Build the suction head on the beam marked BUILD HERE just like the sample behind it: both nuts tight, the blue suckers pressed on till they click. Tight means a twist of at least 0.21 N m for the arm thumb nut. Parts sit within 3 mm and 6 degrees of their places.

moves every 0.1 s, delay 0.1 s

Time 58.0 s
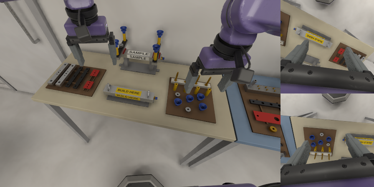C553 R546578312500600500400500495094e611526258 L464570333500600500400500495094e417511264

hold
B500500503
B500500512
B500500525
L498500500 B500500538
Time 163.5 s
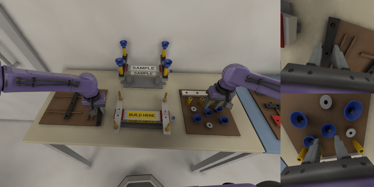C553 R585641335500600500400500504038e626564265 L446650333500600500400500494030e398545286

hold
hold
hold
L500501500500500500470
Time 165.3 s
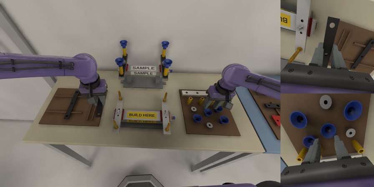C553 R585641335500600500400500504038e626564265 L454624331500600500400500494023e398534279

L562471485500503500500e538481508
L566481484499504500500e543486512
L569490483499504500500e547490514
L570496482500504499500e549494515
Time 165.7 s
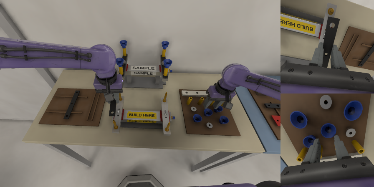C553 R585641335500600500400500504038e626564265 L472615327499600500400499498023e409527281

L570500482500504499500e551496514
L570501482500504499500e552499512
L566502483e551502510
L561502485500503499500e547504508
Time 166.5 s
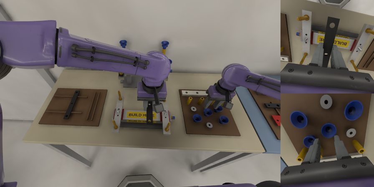C553 R585641335500600500400500504038e625564265 L508615317499600500400499504023e437527287

hold
L501500500
hold
hold
L506500500
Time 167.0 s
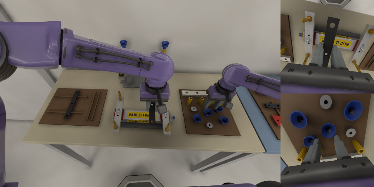C553 R585641335500600500400500504038e626564265 L510615317500600500400500505023e439527287

L513501500
L528502501
L540503501
L544504501
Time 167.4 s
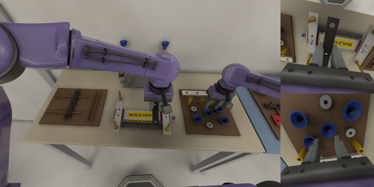C553 R585641335500600500400500504038e626564265 L515616317500600500400500505023e442527287

L540505501e534515504
L528507501
L516509501
L507511500
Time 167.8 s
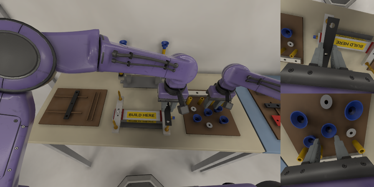C553 R585641335500600500400500504038e625564265 L526618318499600500400499505023e453532288

L503511500
L501508500
hold
hold
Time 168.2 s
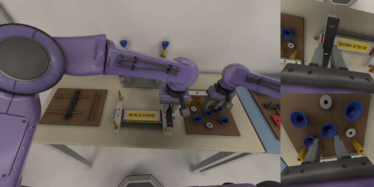C553 R585641335500600500400500504038e626564265 L527621318500600500400500505023e455534289

hold
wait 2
L499500499499500500500
L499501499
L499503499
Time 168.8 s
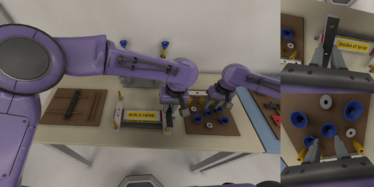C553 R585641335500600500400500504038e625564265 L527621318500600500400500505023e455534289

L499504500
L500504500
L500503500
hold
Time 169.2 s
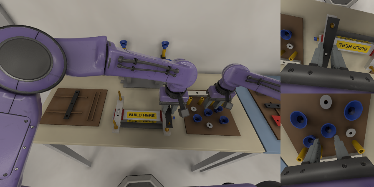C553 R585641335500600500400500504038e626564265 L527622318500600500400500505023e455534290

hold
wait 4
L500501500
L500503500
L500505500
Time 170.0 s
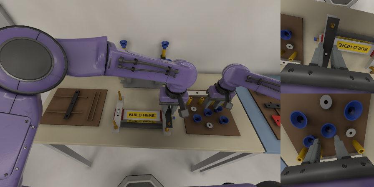C553 R585641335500600500400500504038e626564265 L527623318500600500400500505023e455534290

L500506500
L500507500
L500507500
L499508500
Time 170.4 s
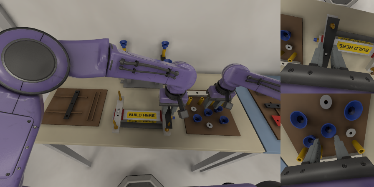C553 R585641335500600500400500504038e626564265 L527625318500600500400500505023e456535290

L499508500
L499508500
L500507500
L500507499
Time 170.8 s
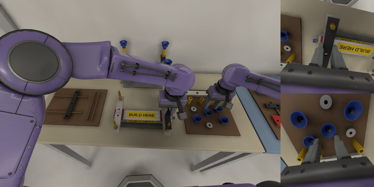C553 R585641335500600500400500504038e626564265 L527627318500600500400500505023e456536290

L500507499
L500508499
L500508500
L500508500
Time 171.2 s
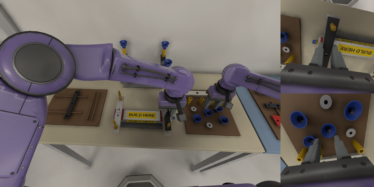C553 R585641335500600500400500504038e626564265 L527629318500600500400500505023e457537291

L500507500e500505503
L500507500e499505503
L500508500
L500508500
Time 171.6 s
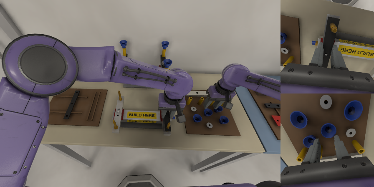C553 R585641335500600500400500504038e626564265 L527632318500600500400500505023e457538291

L500507500
L500507500
L500507499
L499507499
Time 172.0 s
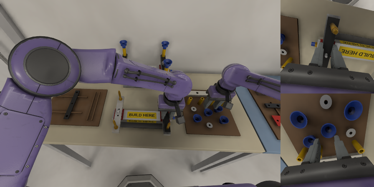C553 R585641335500600500400500504038e626564265 L527634318500600500400500505023e458540292

hold
hold
hold
L500501500500500500515
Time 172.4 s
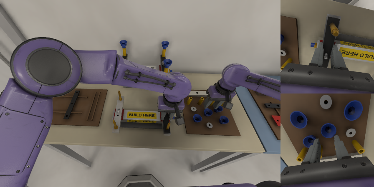C553 R585641335500600500400500504038e626564265 L527635318500600500400500505023e458540292

L500501500500500500513
hold
L500495500
L499489500
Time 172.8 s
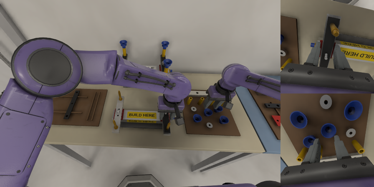C553 R585641335500600500400500504038e626564265 L527636318500600500400500505036e458540292

L496475500
L490462502e483482495
L477457505
L460463508
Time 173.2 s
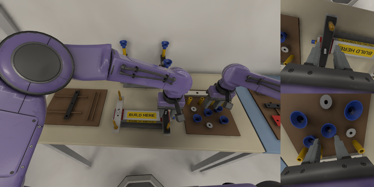C553 R585641335500600500400500504038e625564265 L526628318500600500400500505036e456537291

L445476511
L435491513e445487498
L429502514e443494499
L426509515e442499499
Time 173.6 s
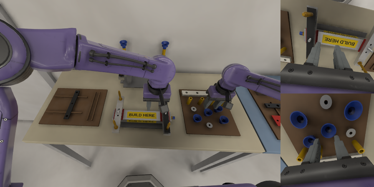C553 R585641335500600500400500504038e626564265 L510621321501600500400501505036e443530290

L425511515e443501496
L425512515e445503494
L425513514e446506492
L425513514e447508490
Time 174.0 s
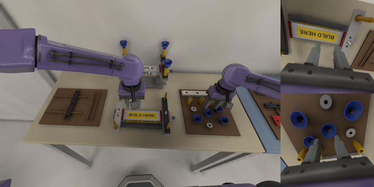C553 R585641335500600500400500504038e626564265 L488624326501600500400501505036e425530289

L425513514e449510487
L426512515e451512485
L426512515e453514484
L426512515e455515483
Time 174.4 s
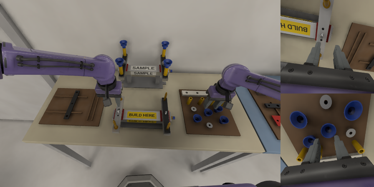C553 R585641335500600500400500504038e626564265 L465628331501600500400501505036e409533285

L426512514e457517482
L426513515e460518481
L426512515e464519481
L426512515e467520481
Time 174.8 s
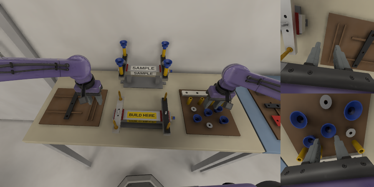C553 R585641335500600500400500504038e626564265 L443631336501600500400501505036e395538280

L426512515e470520482
L426512514e473521483
L432516513e479519487
L442520511e484520492
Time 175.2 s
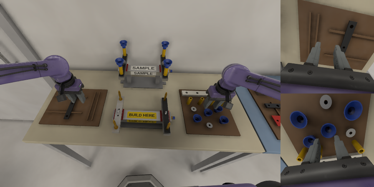C553 R585641335500600500400500504038e626564265 L420635340501600500400501505036e385544274

L458522508
L475523505
L488517502
hold
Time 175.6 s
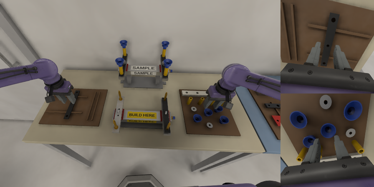C553 R585641335500600500400500504038e626564265 L407641343501600500400501505036e381550272

L499504500
hold
hold
hold
R495500500 L501506501
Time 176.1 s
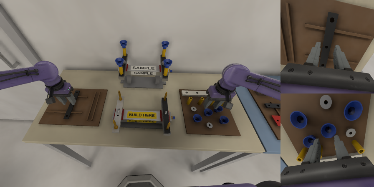C553 R585641335500600500400500504038e626564265 L407643343500600500400500505036e381551273

R489500500 L501512501
R476499501 L500518501
R465499501 L500519501
R459499502 L499515500
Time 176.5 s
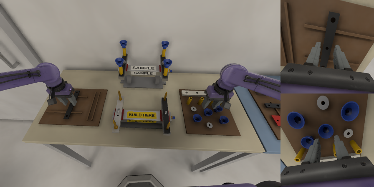C553 R582641335500600500400500504038e625563267 L407646343500600500400500505036e381551274

R459500501e485489524 L500509500500500500464
R469503501e488494519
R480505500
R491506500
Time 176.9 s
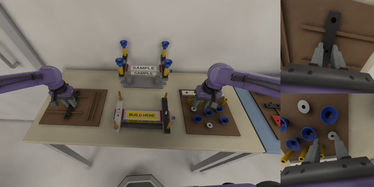C553 R570641336500600500400500504038e620559274 L407650343500600500400500505023e382553275

hold
hold
L500500500
L500496499
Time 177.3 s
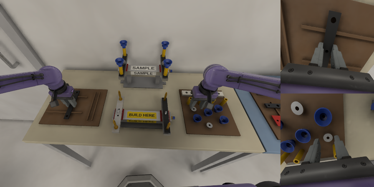C553 R568642336500600500400500504038e619559276 L407650344500600500400500505023e382553275

L502489499
R500500500 L509478495e497492492
L519469490
L533465483
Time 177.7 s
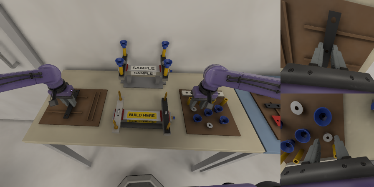C553 R568642336500600500400500504038e619559275 L408646343500600500400500504023e382551274

L544465478
R500500500 L552466475e508475494
L555467473e510475495
L556467472e513475497
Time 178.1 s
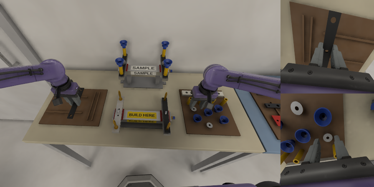C553 R568642336500600500400500504038e619559276 L421635337500600500400500504023e382545271

L556468471e516474498
L556468471e519473499
L555468471e521473500
L553469473e522474501
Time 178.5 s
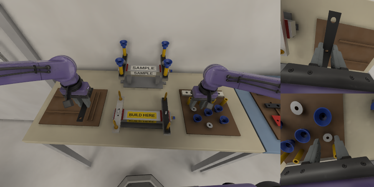C553 R568642336500600500400500504038e619559276 L438625328500600500400500504023e387537270

L548472475e521477501
L538478480
L527485486
L516491492
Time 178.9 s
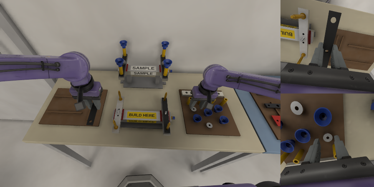C553 R568642336500600500400500504038e619559276 L452617321499600500400499504023e393530271

hold
hold
hold
L500500500
hold
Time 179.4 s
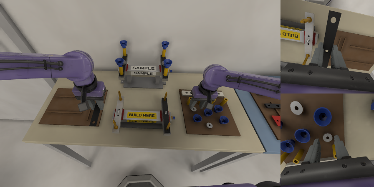C553 R568642336500600500400500504038e619559276 L455616319500600500400500504023e395528271

L501500500
L506500501
L514500503
L528501506
L540502509e532497523
L545504510e535498525
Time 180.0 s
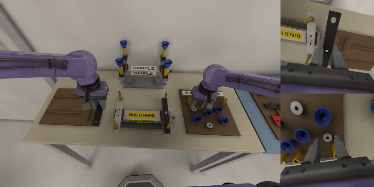C553 R568642336500600500400500504038e619559276 L458616320500600500400500504023e398527273

L542504509e532501522
L529507506
L517509503
L507511501
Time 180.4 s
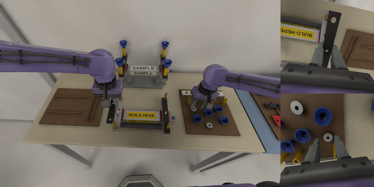C553 R568642336500600500400500504038e619559275 L470617323499600499400499504023e408526279

L503511501
L501508500
hold
hold
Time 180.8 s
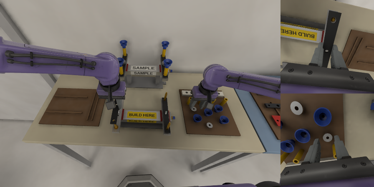C553 R568642336500600500400500504038e619559276 L473620323500600500400500504023e411527282

hold
L499500500
hold
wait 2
L500500500
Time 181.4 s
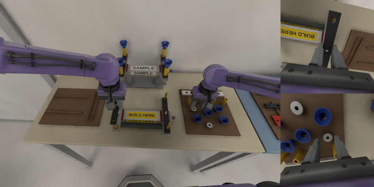C553 R568642336500600500400500504038e619559276 L472621323500600500400500504023e410528282

hold
L500501500
L500503500
L500504500
L500504500
L499503500
L499502499
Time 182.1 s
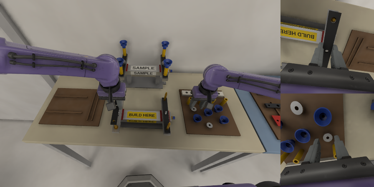C553 R568642336500600500400500504038e619559276 L472622323500600500400500504023e411528282

hold
hold
L500500500
hold
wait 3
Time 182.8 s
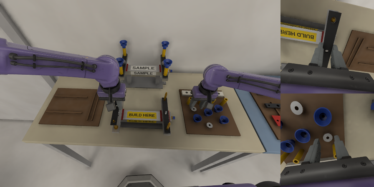C553 R568642336500600500400500504038e619559276 L472623323500600500400500504023e411528282

L500501500
L500503500
L500506500
L500507500
L500508500
L500507500
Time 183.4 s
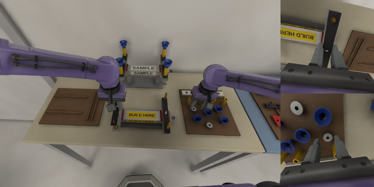C553 R568642336500600500400500504038e619559276 L472624323500600500400500504023e411528283

L500507500
L500507500
L500508499
L500508499
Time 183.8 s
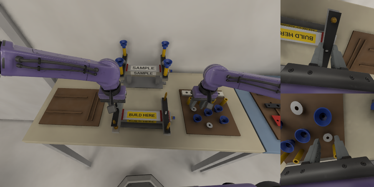C553 R568642336500600500400500504038e619559276 L472626323500600500400500504023e412529284

L500508499
L500508500e499505504
L500508500
L500508500
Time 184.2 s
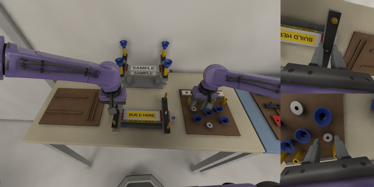C553 R568642336500600500400500504038e619559276 L472629323500600500400500505023e412530285

L500507500
L500507500
L500507500
L500508500
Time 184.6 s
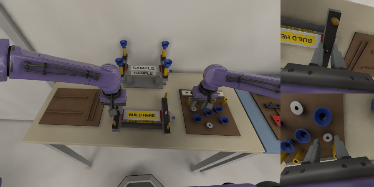C553 R568642336500600500400500504038e619559276 L472631323500600500400500504023e412531286

L500508500
L500508500
L500508500
L500507500
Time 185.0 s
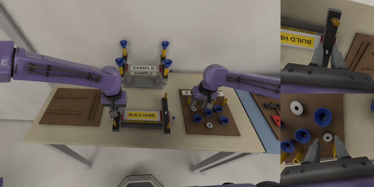C553 R568642336500600500400500504038e619559276 L472634323500600500400500504023e413532287

L500506500
L500504500
hold
hold
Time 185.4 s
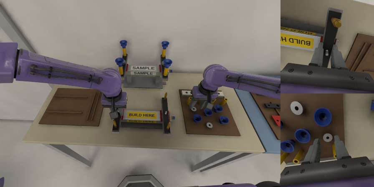C553 R568642336500600500400500504038e619559276 L472636323500600500400500504023e413533288

L500500500
hold
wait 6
L500500500500500500514
R500504500 L500500500500500500513
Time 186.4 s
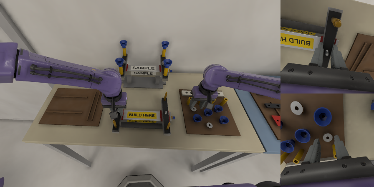C553 R568642336500600500400500504038e619559276 L472636323500600500400500504023e413533287

R500508500
R499516500500501500500
R499522500
R499523499
